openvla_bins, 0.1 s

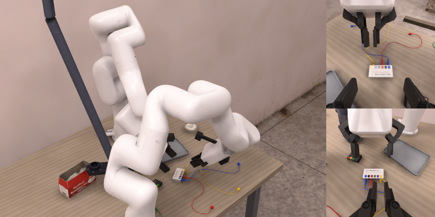R 137 209 1766, -72 43 55, 29 -52 80, 15. L 24 214 1781, 68 70 21, -29 52 -80, 89. Camera 1215, -1 -84 -54

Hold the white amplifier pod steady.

128 128 128 128 128 128 42 128 128 128 128 128 128 255
